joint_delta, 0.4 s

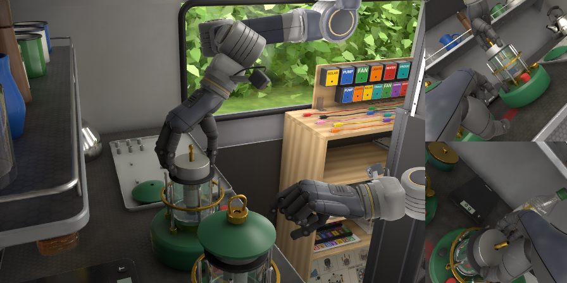R joints 20 83 -84 85 48 -80 67, 582 -44 186, 0 -1 -100, 100 -3 0, 62, tips 15 8 125, 21 86 125, 4 84 125, -12 78 122, -27 80 109. L joints 85 49 -127 111 -41 -10 81, 459 88 88, 52 -37 -77, -63 44 -64, 29, tips 15 -16 124, 15 -77 125, 6 -44 74, -10 -40 66, -21 -39 59. Torso joints 644. Base. Camera 858 524 503, -45 -80 -40, -87 50 0

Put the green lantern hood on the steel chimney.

R499519522500518476492534t500481499i500520499m500521500r500527500l500521495 L500500500500500500500499t500500500i500500500m500500500r500500500l500500500 B500500500
